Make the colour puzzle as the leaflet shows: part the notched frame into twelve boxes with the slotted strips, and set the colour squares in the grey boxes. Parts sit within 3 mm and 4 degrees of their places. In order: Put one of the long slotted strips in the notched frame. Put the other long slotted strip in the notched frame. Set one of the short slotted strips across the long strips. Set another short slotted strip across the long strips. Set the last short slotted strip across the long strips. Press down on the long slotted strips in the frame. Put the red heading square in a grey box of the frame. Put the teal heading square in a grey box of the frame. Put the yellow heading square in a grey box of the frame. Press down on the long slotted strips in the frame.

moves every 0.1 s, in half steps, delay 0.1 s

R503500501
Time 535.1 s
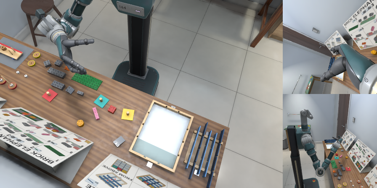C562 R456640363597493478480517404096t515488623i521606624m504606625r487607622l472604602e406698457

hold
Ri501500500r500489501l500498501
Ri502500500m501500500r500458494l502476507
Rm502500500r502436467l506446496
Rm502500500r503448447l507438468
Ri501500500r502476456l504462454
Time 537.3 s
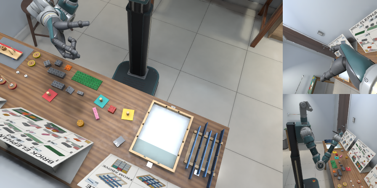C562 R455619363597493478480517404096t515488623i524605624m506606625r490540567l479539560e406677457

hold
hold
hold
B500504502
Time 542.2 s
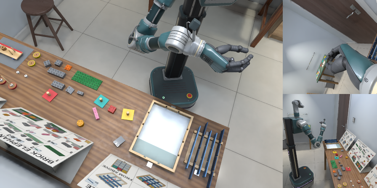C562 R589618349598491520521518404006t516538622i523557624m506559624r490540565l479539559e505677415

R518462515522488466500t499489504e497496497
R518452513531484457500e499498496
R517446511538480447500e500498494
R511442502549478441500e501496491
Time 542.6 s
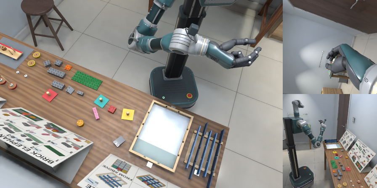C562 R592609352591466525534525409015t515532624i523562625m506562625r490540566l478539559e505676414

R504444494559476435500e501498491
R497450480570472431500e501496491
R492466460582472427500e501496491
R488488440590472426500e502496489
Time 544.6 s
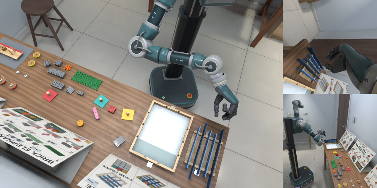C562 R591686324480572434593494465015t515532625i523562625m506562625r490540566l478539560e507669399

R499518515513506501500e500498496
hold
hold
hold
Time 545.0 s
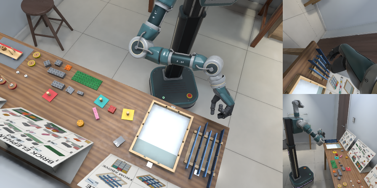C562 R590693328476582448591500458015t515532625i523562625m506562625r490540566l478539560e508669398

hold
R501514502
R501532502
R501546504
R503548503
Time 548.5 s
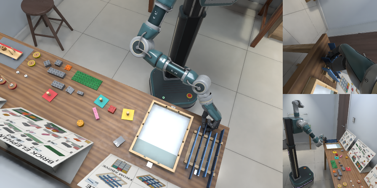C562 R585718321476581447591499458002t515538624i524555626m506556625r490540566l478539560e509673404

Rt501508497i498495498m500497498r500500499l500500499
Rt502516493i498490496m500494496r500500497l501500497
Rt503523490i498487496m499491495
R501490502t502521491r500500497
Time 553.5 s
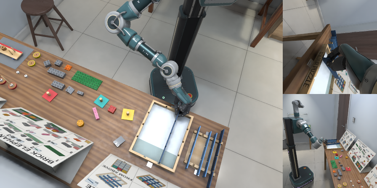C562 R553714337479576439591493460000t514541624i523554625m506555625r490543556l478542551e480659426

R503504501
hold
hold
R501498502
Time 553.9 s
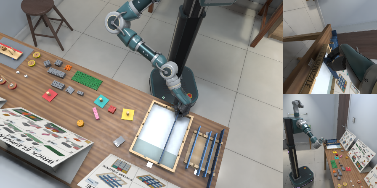C562 R553715336479577440591493460000t514541624i523554625m506555625r490543556l478542551e480659426

hold
hold
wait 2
R500498500
hold
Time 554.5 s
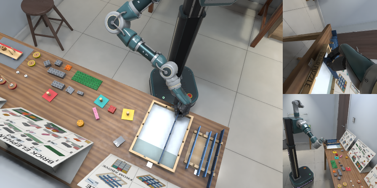C562 R553715336479577440591493460000t514541624i523554625m506555625r490543556l478542551e480659426

hold
hold
R501508502502500499500
R501514502
R501516502502500499500
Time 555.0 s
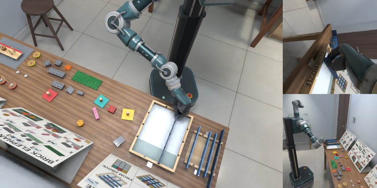C562 R553716336480578440591493460000t514541624i523554625m506555625r490543556l478542551e480659425

R501512502
hold
R503504501t502515494i499492497m500493496
Rt501505498i500497499m500497499
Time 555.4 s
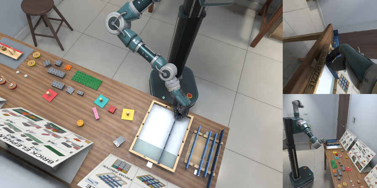C562 R553718336480578441591493460000t514541624i523554625m506555625r490543556l478542551e481660426

Rt500499500i500501500m500501500
Rt500499500i499502500m500501500
Rt500499500i500502500m500502500
Rt500498500i500503500m500503500
Rt500495500i500506500m500505500r500499501l500499501
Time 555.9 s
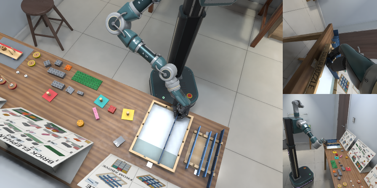C562 R553719336480578441591493460003t514538624i523555625m506556625r490543556l478542551e481660426

Rt501495500i500507500r500499502l500498504
Ri501507500r500498506l500499503
Ri501505500r500499504l501498504
Rr501497504l501499504
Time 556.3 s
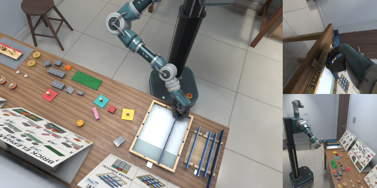C562 R553719336480578441591493460012t514534624i523560625m506561625r490542557l478540553e481660426

Rr500498503l501499504
Rr500499503l500501503
Rl501500502
Ri501500500r500501502
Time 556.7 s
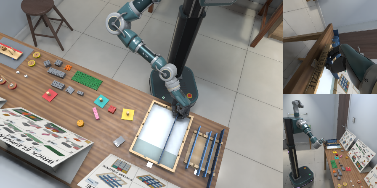C562 R553719336480578441591493460014t515533624i523563625m506561625r490539564l478539559e481660426

R501496504i501500501
R501478504
R503460501t500499500r500501501
R514440491i500499500
R528436479r500500501e500482460
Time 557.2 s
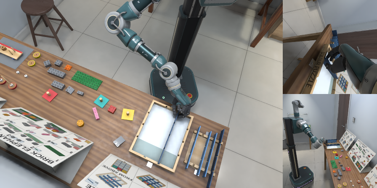C562 R553715336480578441591493460015t515533624i524563626m506561625r490540565l479539560e480659425

R551454460503500501500e528506443
R572480446504502500500e556530432
R586494438504502500500
R587496436504500500500
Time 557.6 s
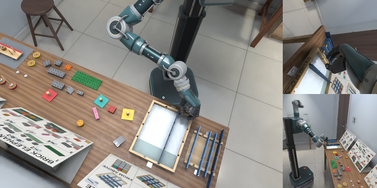C562 R560706330479579442591494460015t515532624i524563626m506561625r490540566l479539560e485660414

R586494438503500501500
R584494439503500503500
R584494439503500503500
R582496440504500500500
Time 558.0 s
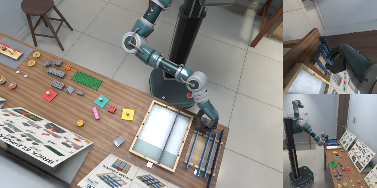C562 R579705315478580445591497459015t515532624i524563626m506561625r490540566l479539560e502666400

R577496444
R567496451503500501500
R549496467
R533496479
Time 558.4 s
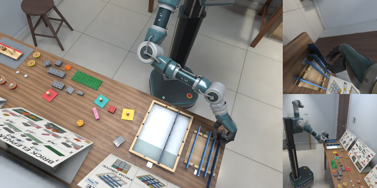C562 R593705304477582447591498458015t515532624i524563626m506561625r490540566l479539560e519666388

R517496489
R509498497500500500500
R504500499
hold
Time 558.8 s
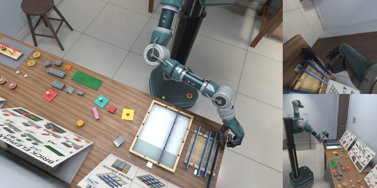C562 R599705300477582447591499458015t515532624i524563626m506561625r490540566l479539560e524665385

hold
hold
R493512486
R484528470i499498499
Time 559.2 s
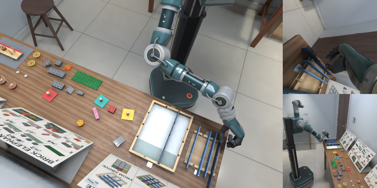C562 R599705299477582448591499458015t515532624i524563626m506561625r490540566l479539560e524665385

R482540464
R488542473i500499500
R494540483
R498534494
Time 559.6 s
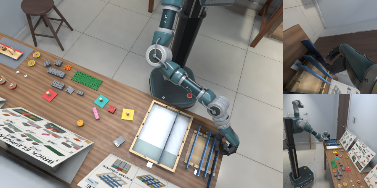C562 R596713292477582448591499458014t515532624i524561625m506561625r490540566l479539560e526665384

R500522500
R501512502
hold
hold
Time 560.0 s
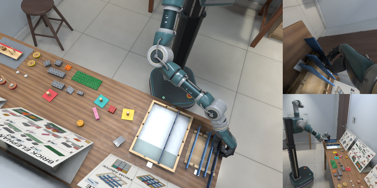C562 R595717291477582448591499458014t515532624i524561626m506561625r490540566l479539560e528665384

hold
Rt500504500i500494500m500496500
hold
Ri500494499m500496500
Rt500504500i499494499m500496500
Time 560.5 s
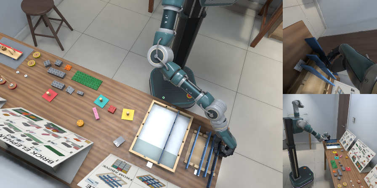C562 R595717292477582448591499458007t515535624i524556626m506558625r490540566l479539560e528665384

Ri500495500m500496500
Rt500504500m500496500
R501500502t500499500i500501500m500495500
Rt501506498i498496498m500498499r500500499l500500499
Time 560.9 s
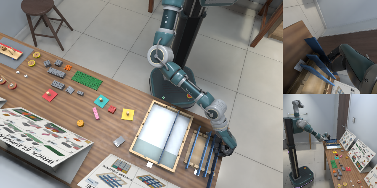C562 R595717292477582448591499458002t515537625i525553626m506554625r490540566l479539560e528665384

Rt502514495i498493497m500496497r500500497l500500498
Rt502520492i498491496m500495496l501500497
R503490501t502518493m500494496r500500497
R503476501i497490496m499493496r500500497l501501497
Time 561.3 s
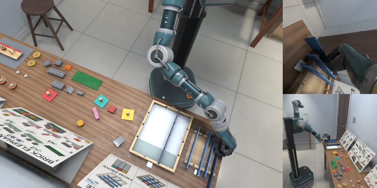C562 R595717291477582448591499458000t515539624i524552625m506554625r490540564l479539557e528666384

R501460502m499492496r500500497
R501450504r500500497l500500498
R501450502r500500497l500500498
R503458501
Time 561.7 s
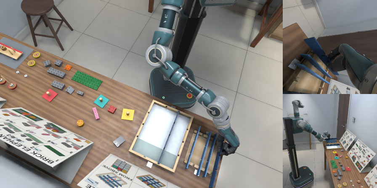C562 R595709292477582448591499458000t515539624i524552625m506554625r490540560l479539555e526664383

R503472501r500501497l500501498
hold
hold
Rr499501499l500501499
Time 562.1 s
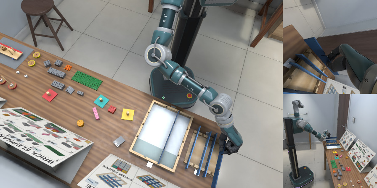C562 R595705292477582448591499458000t515539624i524552625m506554625r491541557l479540552e525662382

hold
R489498506
R471494515499502498500r500502499l500501499
R445490525
R423486535499500496500
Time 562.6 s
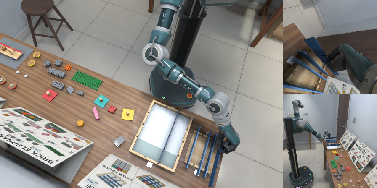C562 R593704293477582448591499458000t515539624i524552625m506554625r490542556l478541551e522663383

R408484540499500496500
R401486543500500496500
R400492546500500496500
R399498548499500496500
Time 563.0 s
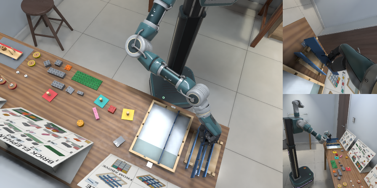C562 R575702300479582447591496458000t515539624i524552625m506554625r490543556l478542551e504661392

R399502548499500496500
R399502548497500497500
R398500547497500497500
R399502548
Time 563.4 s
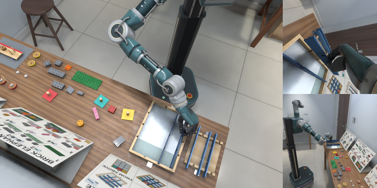C562 R551702311482582446590492458000t515539624i524552625m506553625r490543556l478542551e486655405

R402502545497500499500
R412504544497500499500
R433512533497500499500
R463524520
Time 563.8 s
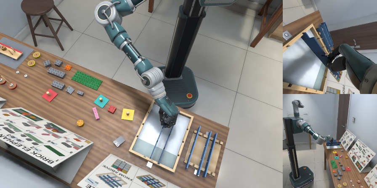C562 R532702320483581444590490458000t515539624i524552625m506554625r490543556l478542551e472643417

R485530512
R498520505
R501512504
R503508503
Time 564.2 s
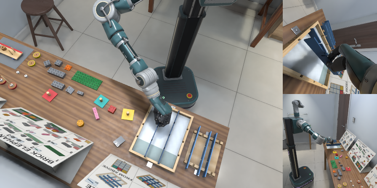C562 R528707322483581444590490458000t515539624i524552625m506554625r490543556l478542551e470641420

R503506501
R501502502
R501500502
R501500504
hold
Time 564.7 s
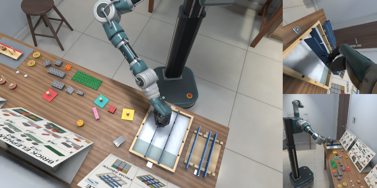C562 R528709322483581444590490458000t515539624i524552625m506554625r490543556l478542551e471642420

R503500501
hold
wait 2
R503506503
R503514503499502498500
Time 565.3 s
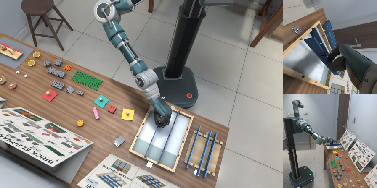C562 R528709322483581444590490458000t515539624i524552625m506554625r490543556l478542551e471642420

R503516503
R504510505
R505506507
R503502509
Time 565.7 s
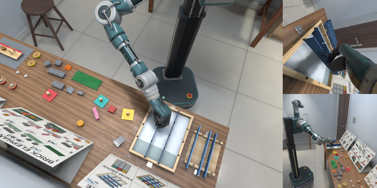C562 R529712322483581444590489458000t515539624i524552625m506554625r490543556l478542551e472644421

R503502507
hold
R503504503502500499500
R503506503504500499500
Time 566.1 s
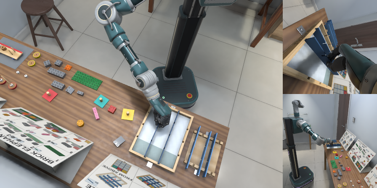C562 R529713322483581444590489458000t514539624i524552625m506554625r490543556l478542551e472645421

R503508501t504516494i498491496
R501506502502500499500
R501504502
hold
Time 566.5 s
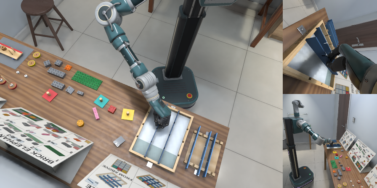C562 R529714322484582445590489457000t515539624i524552625m506554625r490543556l478542551e472644420

R503500503
hold
hold
R504506505497498503500
R504514505493498505500
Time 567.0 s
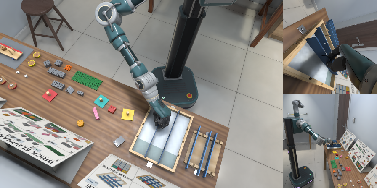C562 R529715322484582445590489457000t515539624i524552625m506554625r490543556l478542551e472644420

R505516507
R502512506
hold
R501504504t503513496i498494498m499494497
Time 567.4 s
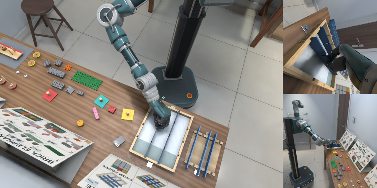C562 R529717322483580443590489458000t515539624i524552625m506553625r490543556l478542551e473647421

Rt501504499i499498499m500498499
Rt500499500i500501500m500501500
Rt500499500i500501500
Rt500498500i500502500m500502500
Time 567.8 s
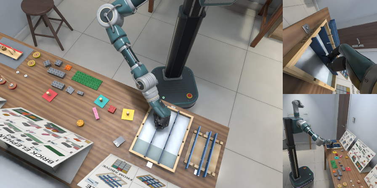C562 R529718322483580443590490458001t514538624i524553625m506554625r490543556l478542551e473647421

Rt500498500i500502500m500503500
Rt501495500i500506500m500505500r500499501l500499501
Rt501496500i500507500m500505500r500499502
Rt501498500r500498506l501498505
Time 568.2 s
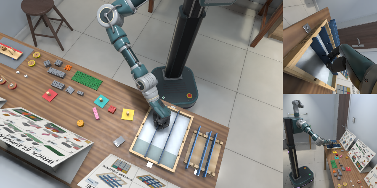C562 R529718322483580443590490458007t514535624i524556625m506557625r490543556l478542551e473647421

Rr500499504l501499503
Rr500497504l501499506
Rr500498503l500499504
Rr500499503l500499504
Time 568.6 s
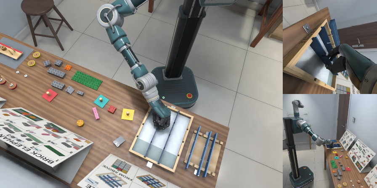C562 R529718322483580443590490458014t515532624i524561625m506561625r490541561l479540555e473647421

Rr500500502
hold
R503496503r500501501
R503476503r500501501
R506454500t500496500i500503500m500504500r500501501
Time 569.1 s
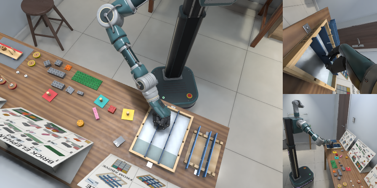C562 R529718322483580443590490458014t515533624i524561625m506561625r490539564l478539559e473647421

R525440493501500502500i500504500r500500501
R554442484501498504500r500500501
R583460471501496504500
R604480464504496505500
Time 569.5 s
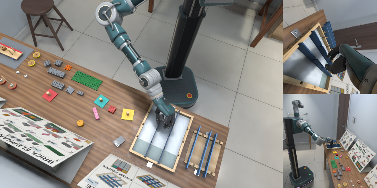C562 R534707321482580443591491459021t515529624i524565625m506565625r490540566l478539559e473646419

R611492461505496507500
R611494461505496507500e573544428
R604496464504496505500
R593496468502496506500
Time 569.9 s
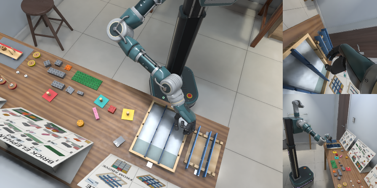C562 R555705312481581445592496461021t515529624i524565625m506565625r490540566l478539559e486656406

R568496477501498504500
R546496485501498502500
R525498493
R515500499
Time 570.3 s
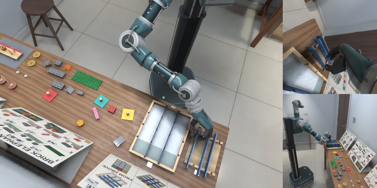C562 R570704307479582446593499463021t515529624i524565625m506565625r490540566l478539559e498660396

hold
R503498501
hold
hold
R494514485
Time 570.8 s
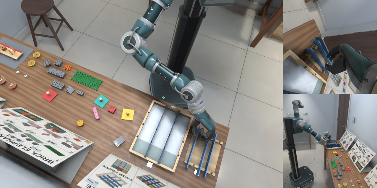C562 R571704306480582446593499463021t515529624i524565625m506565625r490540566l478539559e499660396

R488530468t500502500i500497500m500498500
R487542464t500503500i500499500m500499500
R490544472t501509498i499496499m500497499r500501498l501500498
R494540483t500501500i500499500m500499500r500501500l501500500
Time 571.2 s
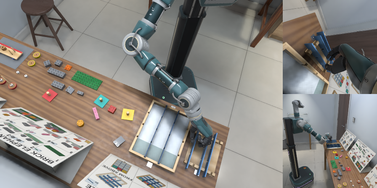C562 R569711300480582447593499463018t515531624i524564625m506564625r490540566l478539559e501661394

R497532493t500506498i499496499m500497499r500500499l500500499
R500522500t499497501i500500501m500500501r500500501l500500501
R501512502t500502500i500499500m500499500
Rt500496502i501502501m500501501
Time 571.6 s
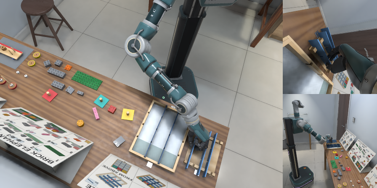C562 R568717298480582446593499463012t515534623i523561625m506562625r490540565l479539559e504662393

hold
Ri500501500
Rt500499500
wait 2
Rt500504500i500498500m500497500
Rt500506500i500495500m500495500
Rm500495500
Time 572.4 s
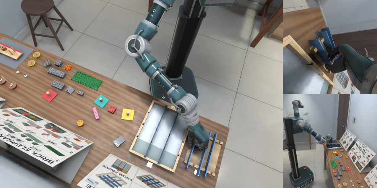C562 R568717298480582446593499463016t515531625i524562625m506562625r490541566l479539559e504662393

Rt500505500i500495500m500495500
Rt500505500i500495500m500495500
Rt500505500i500495500m500495500
Rt500501500i500494500m500495500
